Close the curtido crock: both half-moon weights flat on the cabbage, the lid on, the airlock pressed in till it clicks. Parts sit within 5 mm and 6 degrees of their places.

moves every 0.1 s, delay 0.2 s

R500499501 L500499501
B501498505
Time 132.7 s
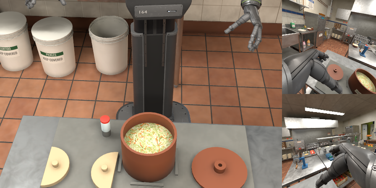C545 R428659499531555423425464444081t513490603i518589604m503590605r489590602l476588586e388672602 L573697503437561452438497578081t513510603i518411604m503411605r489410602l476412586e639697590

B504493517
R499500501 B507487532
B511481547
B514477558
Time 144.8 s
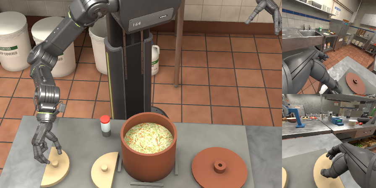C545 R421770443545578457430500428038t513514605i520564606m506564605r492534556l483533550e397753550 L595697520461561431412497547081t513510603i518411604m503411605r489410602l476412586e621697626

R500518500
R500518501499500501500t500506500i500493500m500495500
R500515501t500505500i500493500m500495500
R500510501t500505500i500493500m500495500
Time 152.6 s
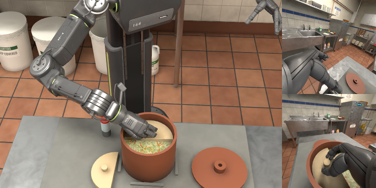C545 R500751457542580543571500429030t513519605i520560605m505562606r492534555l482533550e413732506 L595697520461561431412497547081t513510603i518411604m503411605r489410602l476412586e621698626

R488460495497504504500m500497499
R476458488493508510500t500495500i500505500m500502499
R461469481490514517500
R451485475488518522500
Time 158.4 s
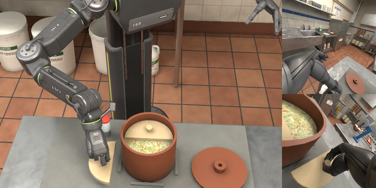C545 R463760437496600509539510408014t512524604i520550605m506552605r491535547l482535543e402717508 L595697520461561431412497547081t513510603i518411604m503411605r489410602l476412586e621697626

R502455501499466499500t503520493r500501499
R506455502499466499500e511489489
R511457502499466499500e515485486
R519461503499465499500e520483483
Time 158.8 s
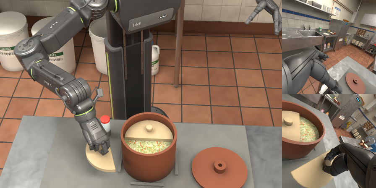C545 R463746436494600506569509429014t512524604i520550605m506552605r491536547l482535542e404713506 L595697520461561431412497547081t513510603i518411604m503411605r489410602l476412586e621697626

R526468504499465499500e524483482
R534478506499466499500e528482480
R539487507499466499500e532485480
R542493508500466499500e535485481
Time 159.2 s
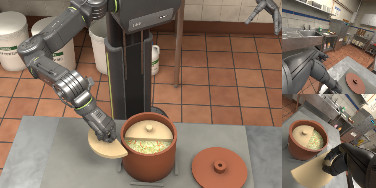C545 R469734437493600503592507461014t513524604i520550605m506552605r491536547l482535542e411708500 L595697520461561431412497547081t513510603i518411604m503411605r489410602l476412586e621697626

R542496508500466499500e538481481 Le500500500
R543498508500466499500e540474483 Le500501499
R542498507499467499500e543467486
R540499507499472499500e543471488
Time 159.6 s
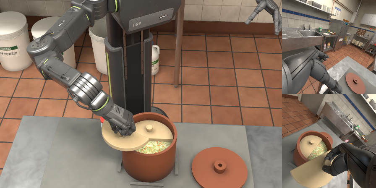C545 R483733439494600500600506500014t513524604i520550605m506552605r491536547l482535542e422701494 L595697520461561431412497547081t513510603i518411604m503411605r489410602l476412586e621697626

R535501506499479499500e540479490
R527505505499486499500e530487494
R517508504e520495495
R508506503e511498497
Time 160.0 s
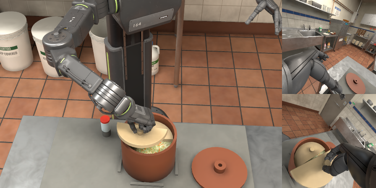C545 R496733440495600499595505530014t513524604i520550605m506552605r491536547l482535542e435693491 L595697520461561431412497547081t513510603i518411604m503411605r489410602l476412586e621697626

R503503502500499500500e507499499
hold
hold
hold
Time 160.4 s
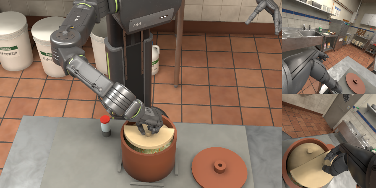C545 R500736441496600498594505535014t513524604i520550605m506552605r491536547l482535542e437693490 L595697520461561431412497547081t513510603i518411604m503411605r489410602l476412586e621698626

hold
R499503502500498500500
R499508503500496500500
R499513503e506501498
R500515502
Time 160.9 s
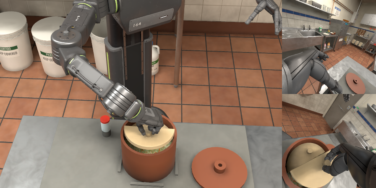C545 R500737441495600498593505536014t513524604i520550605m506552605r491536547l482535542e437693490 L595697520461561431412497547081t513510603i518411604m503411605r489410602l476412586e621698626

R499519501500499500500
R499521500
R499522500
R499522501t501516495i499493497m499492497
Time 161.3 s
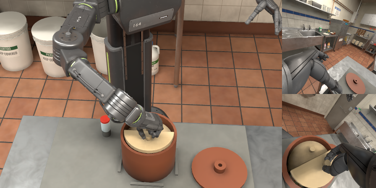C545 R500743441495600498592505538014t513524604i520550605m506552605r491536547l482535542e438695490 L595697520461561431412497547081t513510603i518411604m503411605r489410602l476412586e621698626

R499518501t500505499i500498499m499497499
R499514502t500499500i500501500m500501500
Rt500499500
Rt500498500i499502500m501502500
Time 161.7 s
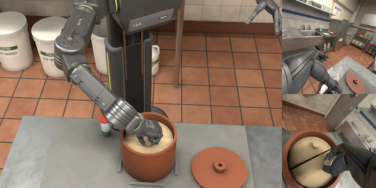C545 R500750440495600498592505539016t513523604i520551605m506553606r491536547l482535542e438699490 L595697520461561431412497547081t513510603i518411604m503411605r489410602l476412586e621698626

Rt500498500i500503500m500502500
R500501501t500495500i500507500m500506500r500499501l500499501
Rt500496500i500507500l501498502
Rt500499500r500500504l500499503
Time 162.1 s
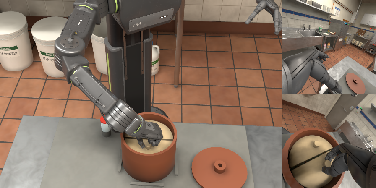C545 R500751441495600498592505538021t513521604i520554605m506555605r491536547l482535542e438699489 L595697520461561431412497547081t513510603i518411604m503411605r489410602l476412586e621698626

R499499501m499501500r500499503l501498504
R499494501r500499506l500499505
R499486501
R505475501501503500500r500500504
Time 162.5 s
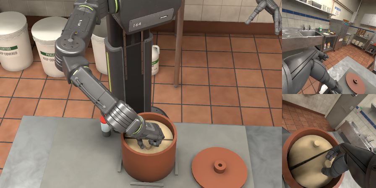C545 R500751441495600498592505539029t513518604i520560605m506560605r491535551l482533546e439699489 L595697520461561431412497547081t513510603i518411604m503411605r489410602l476412586e621698626

R514464500503508501500l501500501e514483499
R523462499505515501500t500495500i500505500m500506500r500500501e520481498
R530470499508523502500t500489500i500511500m500511500e523483499
R533481499510529501500t500488500i500512500m500512500
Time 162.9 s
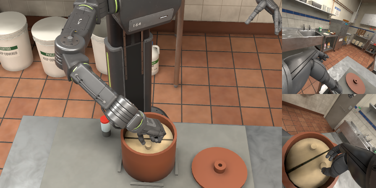C545 R502743440495600500594505534029t513518604i520560605m505560605r492534555l482533549e441694489 L595697520461561431412497547081t513510603i518411604m503411605r489410602l476412586e621698626

R533489498512533501500
R532495497512534499500
R532498497512534498500
R532501498511534497500
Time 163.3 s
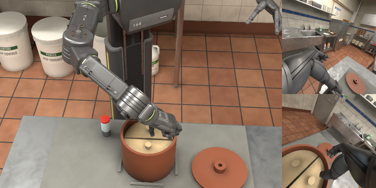C545 R513737440495599514600505502053t512507605i520572605m505572605r492534555l482533550e447691489 L596697520461561431412497547081t513510603i518411604m503411605r489410602l476412586e621698626

R531502499511535496500e507497500
R531504499511535494500e506495500
R530504499510535493500
R530506499509534492500
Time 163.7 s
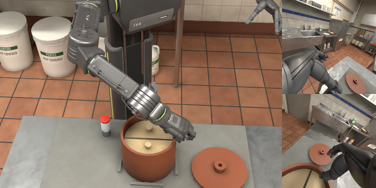C545 R525737439506596527593504464054t512506604i520573605m505573605r492534555l482533550e450690489 L595697520461561431412497547081t513510603i518411604m503411605r489410602l476412586e621698626

R529508499509534491500
R529510500508534490500
R528512500507535490500
R527514501506535489500
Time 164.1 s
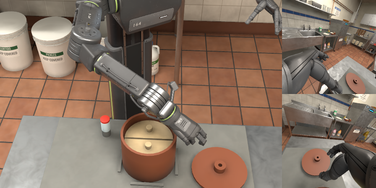C545 R535739438526591531573503431054t512506604i520573605m505573605r492534555l482533550e452688489 L595697520461561431412497547081t513510603i518411604m503411605r489410602l476412586e621697626

R526516501505535489500e523481506
R523516502503531489500e532478508
R519515503502525490500e537477511
R513513503501520492500e536479512
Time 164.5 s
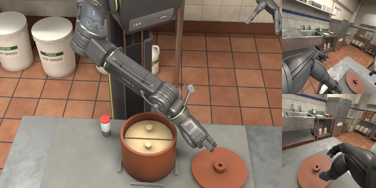C545 R545744438547585523540503408054t512506604i520573605m505573605r492534555l482533550e458682491 L595697520461561431412497547081t513510603i518411604m503411605r489410602l476412586e621697626

R510512504501517494500e525492507
R510516505502519493500e506516497
R512520504501525491500e493543488
R513525502499530488500e492562486
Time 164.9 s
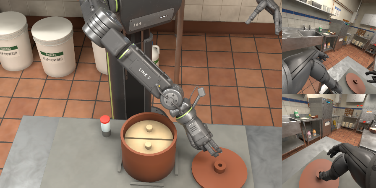C545 R551748438558581511517501402054t513506604i520573605m505573605r492534555l482533550e466679493 L596697520461561431412497547081t513510603i518411604m503411605r489410602l476412586e621697626

R512526499497534487500e501569490
R510529500496533487500e510568497
R508532501496530488500e516565503
R505534503496523491500e515559507
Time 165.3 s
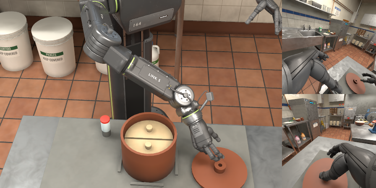C545 R556757438567574491485501401054t513506604i520573605m505573605r492534555l482533550e465698490 L595697520461561431412497547081t513510603i518411604m503411605r489410602l476412586e621697626

R502530502497515494500e512548508
R499523501499509497500e508534507
Re503521505
hold
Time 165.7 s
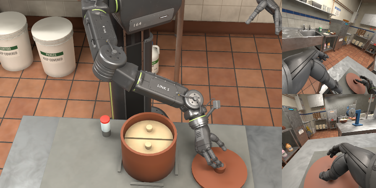C545 R558767438569566471461500408054t513506604i520573605m505573605r492534555l482533550e469715492 L596697520461561431412496547081t513510603i518411604m503411605r489410602l476412586e621697626

R499501501
hold
hold
hold
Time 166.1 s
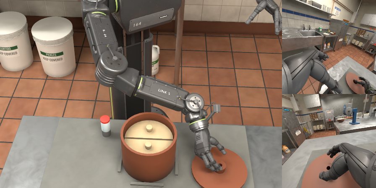C545 R558769438569566469459500409054t513506604i520573605m505573605r492534555l482533550e469717492 L596697520461561431412497547081t513510603i518411604m503411605r489410602l476412586e621697626

hold
R498499500
R497499500
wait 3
R498505501499499500500
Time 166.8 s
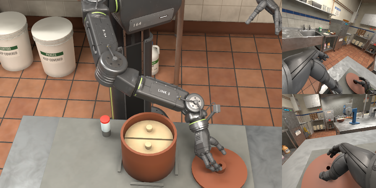C545 R558769438569566469459500409054t513506604i520573605m505573605r492534555l482533550e469717492 L596697520461561431412497547081t513510603i518411604m503411605r489410602l476412586e621697626

R499511501t500503500i500498500m500497500
R499516501t500506500i500495500m500495500e502518505
R499518501m500495500e502522507
R498516501t500505500i500495500m500495500
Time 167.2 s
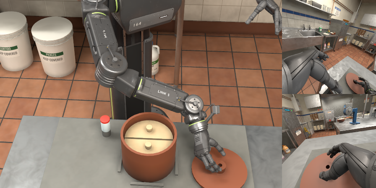C545 R558772438569566469460500408049t513508604i520571605m505570605r492534555l482533550e469720493 L596697520461561431412497547081t513510603i518411604m503411605r489410602l476412586e621697626

R498513501t500504500i500495500m500495500
Rt500504500i500495500m500495500
Rt500504500i500495500m500495500
Rt500504500i500495500m500495500
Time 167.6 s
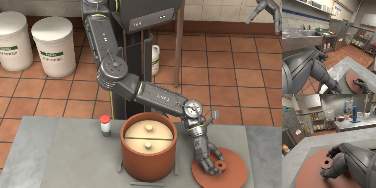C545 R558777438569566469460500408038t513514605i520564605m505564605r492534555l482533550e470725494 L596697520461561431412497547081t513510603i518411604m503411605r489410602l476412586e621697626

Rt500504500i500494500m500499500
Rt500504499i500498499m500497499
Rt501511498i499495499m500494498r500500498l500501499
Rt501518496i499492498m500490497l500500498
Rt501518496i499491498r500500497
R499496501t501519496i499489498m499489497l501500498
R499492500r500500498l501501498
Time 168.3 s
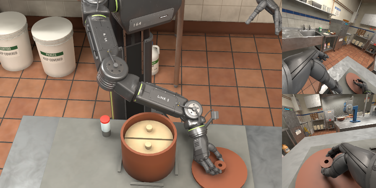C545 R558777438569566469460499408032t513517604i520561605m506562605r492534553l482533548e470725495 L596697520461561431412497547081t513510603i518411604m503411605r489410602l476412586e621697626

R499485501r500500498
R498478501r500500498l500500498
R498476501t504520495i499491498r500500498l500500498
R497477501
